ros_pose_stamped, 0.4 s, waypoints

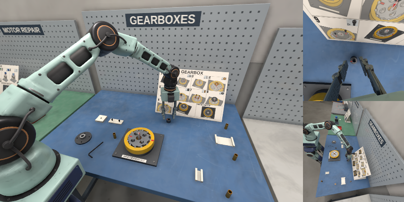R 576 -296 50, 0 0 -100, 34 -94 0, 44. Base. Camera -81 -398 584, 80 25 -54, 28 -96 -3
pose: {position: {x: 0.5758, y: -0.2955, z: 0.0501}, orientation: {x: -0.985, y: -0.172, z: 0.000, w: 0.000}}
gripper: {position: 0.0442}
base: {forward: 0.0000, left: 0.0000, turn_left: 0.000}

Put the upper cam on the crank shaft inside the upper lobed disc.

pose: {position: {x: 0.5757, y: -0.2962, z: 0.0332}, orientation: {x: -0.985, y: -0.173, z: -0.001, w: -0.001}}
base: {forward: -0.0001, left: -0.0001, turn_left: 0.000}
